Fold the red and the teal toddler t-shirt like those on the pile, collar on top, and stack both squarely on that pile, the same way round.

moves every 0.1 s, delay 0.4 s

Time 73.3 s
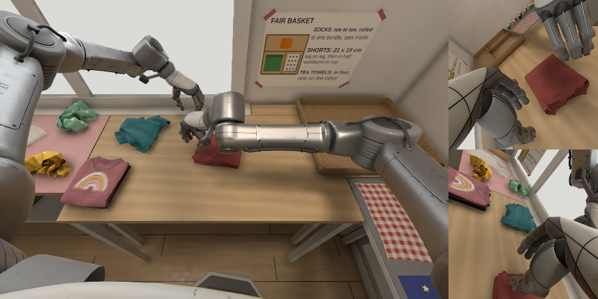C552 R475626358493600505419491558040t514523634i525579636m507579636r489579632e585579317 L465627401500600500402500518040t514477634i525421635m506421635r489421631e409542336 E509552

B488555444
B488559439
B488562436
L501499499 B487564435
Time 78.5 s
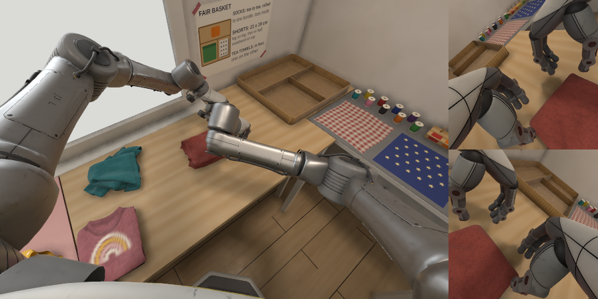C552 R509645376490599501562505578042t514522634i525580636m507580636r489580632e573603308 L494645402496599490401495484042t514478634i525420635m506420635r489420631e429552342 E509552

L501503497
hold
hold
hold
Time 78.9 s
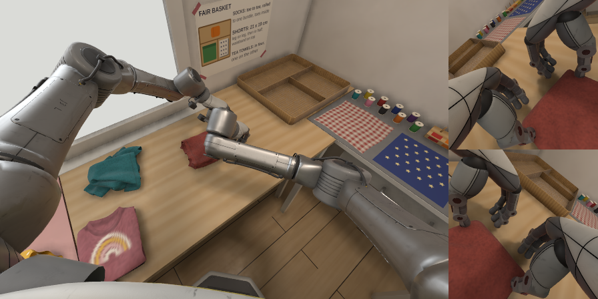C552 R508651377490600501565505576042t514522634i525580636m507580636r489580632e571604307 L494651400497599490402495483042t514478634i525420635m506420635r489420631e429556341 E509552

R501500499 L501500498
R501502499 L501501498
R500504499 L501503498
R500505500e499498502 L501504498
R501505500 L501505498
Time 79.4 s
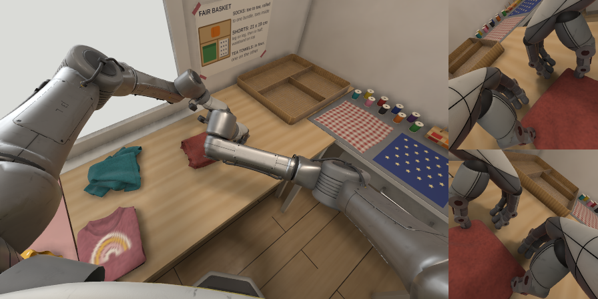C552 R508652377490599502565505576042t514522634i525580636m507580636r489580632e571605306 L495652400497599491402495483042t514478634i525420635m506420635r489420631e429557341 E509552

R501505500 L501506498
R500505499 L501506497
R500505499 L501505497
R501505499 L500504498
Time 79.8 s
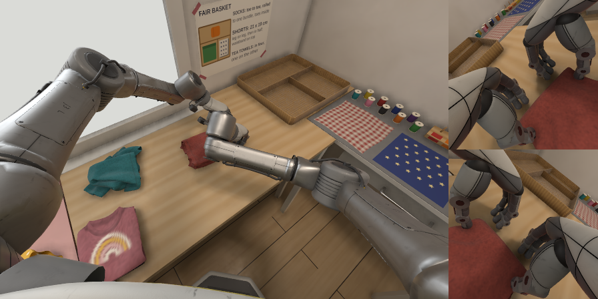C552 R508654377490600502565505576042t514522634i525580636m507580636r489580632e570605306 L495653400497599490402495483042t514478634i525420635m506420635r489420631e430558341 E509552

R501504500 L500504498
hold
Lt500501501
hold
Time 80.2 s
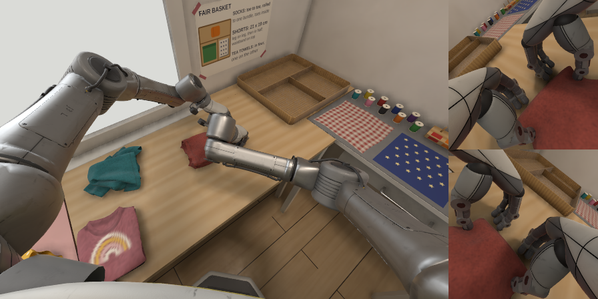C552 R508656378490599502565505576042t514522634i525580636m507580636r489580632e570605306 L495656400497599491402495483042t514478634i525420635m506420635r489420631e430560341 E509552

Rt500500501
hold
hold
hold
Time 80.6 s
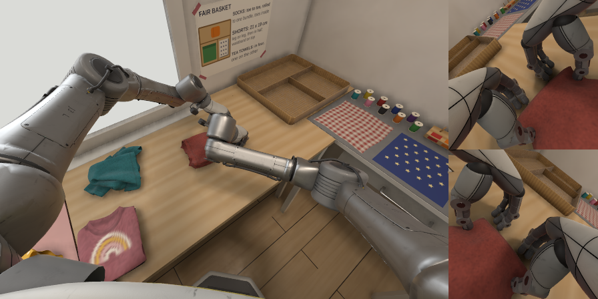C552 R508656378490599502565506576042t514521634i525580636m507580636r489580632e570605307 L495656400496599491402495483041t514478634i525420635m506420635r489420631e431561342 E509552

hold
hold
Rt500501500
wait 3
Lt500502500
hold
Rt500502500i500498500m500499500r500499500 Lt500501500m500501500r500501500
R500503498t501505500i500495500m500495500r500495500 Lt501496500i500503500m500504500r500504500
Ri500494500m500494500 L499503497i500504500m500505500r500505500
R499503498t501505500i500494500m500494500r500495500 L498503497m500505500r500505500
R499503498t501505500i500494500m500494500r500495500 L498503497t501496500i500504500m500505500r500505500
R499503498t501505500i500494500m500494500r500495500 L498503497i500504500m500505500r500505500
R500503497t501505500i500494500m500494500r500494500 Lt500497500m500505500r500505500
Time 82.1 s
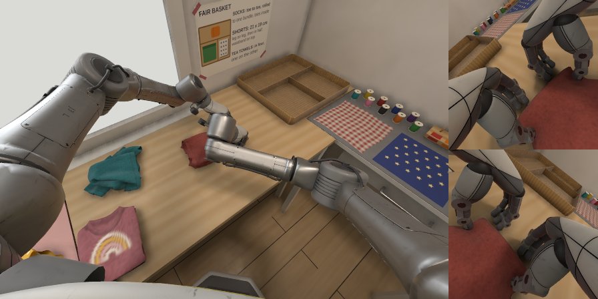C552 R508656378489599501565506576037t514523634i525577636m507577636r489577632e570605307 L495656400496599491402494483039t514477634i525422635m506423635r489423631e431561342 E509552

R500503497t501506500i500494500m500494500r500494500 L499503498t500497500i500504500m500505500r500505500
R499503498t501506500i500493500m500494500r500494500 L498503498t500497500i500504500m500505500r500505500
R499504498t501506500i500493500m500494500r500494500 L498503497t501497501m500505500r500505500
R499504497t501507499i500493499m500494499r500494500 L498503497t501497500i500504500m500506499r500505500
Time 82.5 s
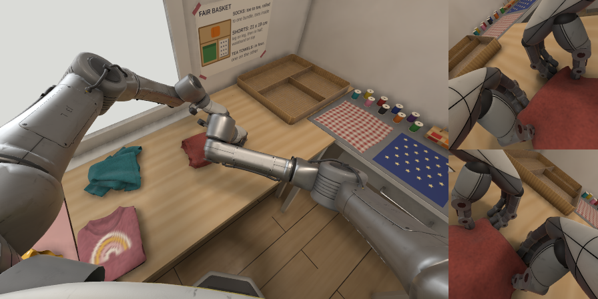C552 R507656378490599501564506576026t515527635i525569636m507569636r489571632e569606307 L494656400496600491402495483029t515473634i525427635m506429635r489429631e430561342 E509552

Rt500502499i500492499m500494499r500494500 L498503498t501496500i500504500m500506499r500505500
R500504498i500492499m500494499r500494500 L498503498t501495500i500505500m500506500r500505500
R499504498m500495500r500494500 L497503498i500505500m500505500r500505500
R499503497t500501500i499493498m500495500r500494500 Lt501495500i500505500m500506500r500505500
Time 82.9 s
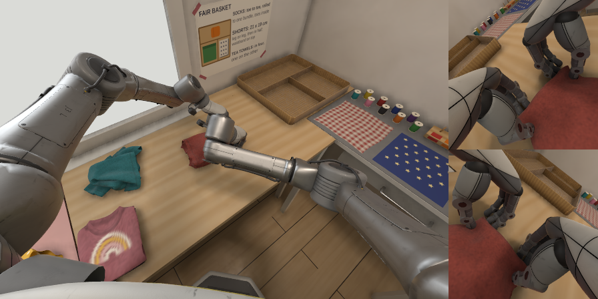C552 R506656377490599502565505576015t515530635i525562636m507562636r489563632e569606306 L493656400496600491402495483023t515471634i525430635m506434636r489435631e429561342 E509552

R499503496m500495500r500495500 L498503497t501495500i500506500m500507499r500505500
R498503496t501511498i498492497m500496498 L497503497t500499500i499506500m500507499r500505500
Rt503528491i495483493m499492495 Li499507500m500507499r500505500
R498503497t505542481i493475488m498487492 L497504498i499508499m500507499
